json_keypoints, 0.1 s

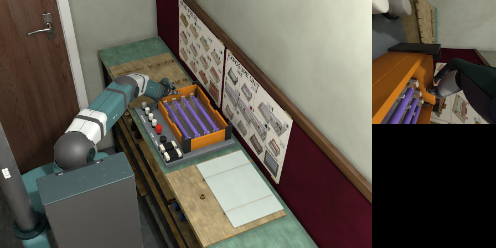R 641 -566 906, 6 -74 -67, 99 -3 12, 0, tips 15 38 124, 16 56 125, 7 45 63. Base. Camera -874 69 2225, 67 -30 -68, -41 -91 0
{"arm": {"points": [633.3, -477.6, 987.2, 631.0, -565.6, 905.0, 650.9, -566.1, 907.4], "thumb": [15.2, 37.8, 124.3], "index": [16.0, 55.9, 125.4], "middle": [6.8, 44.7, 62.7]}, "base": [0.0, 0.0, 0.000]}

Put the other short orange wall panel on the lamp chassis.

{"arm": {"points": [632.3, -477.3, 980.1, 630.2, -565.3, 897.9, 650.0, -565.8, 900.3], "thumb": [15.9, 46.6, 121.5], "index": [17.8, 46.2, 122.5], "middle": [6.8, 44.7, 63.3]}, "base": [-0.1, 0.0, 0.000]}
